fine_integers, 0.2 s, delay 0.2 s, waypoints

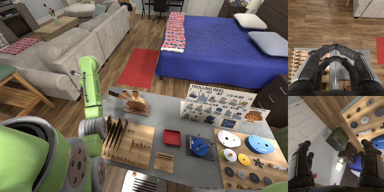R 180 -759 276, 11 -63 -77, 63 64 -44, 126, tips 18 -74 147, 18 74 147, -18 74 147, -18 -74 147. L 492 495 268, 1 50 -86, 100 -1 0, 0, tips 18 5 146, 18 -6 146, -18 -6 146, -18 5 145. Base. Head 12 52. Camera 106 15 811, 60 13 -79, 21 -98 0
17976,-75949,27633,8537,25389,-8546,12610,1845,-7386,14666,1842,7372,14670,-1842,7372,14670,-1842,-7370,14671,49189,49485,26762,-19325,-19206,-5234,0,1839,465,14555,1842,-609,14557,-1842,-562,14571,-1842,523,14509,0,0,0,2084,9063

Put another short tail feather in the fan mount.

17971,-75942,27646,8539,25388,-8540,12610,1845,-7381,14669,1842,7362,14675,-1842,7362,14675,-1842,-7362,14675,52212,49144,27728,-19355,-19171,-5237,0,1880,-2716,12267,1842,3662,10917,-1842,3827,10787,-1842,-3620,11079,1,9,8,2069,9063
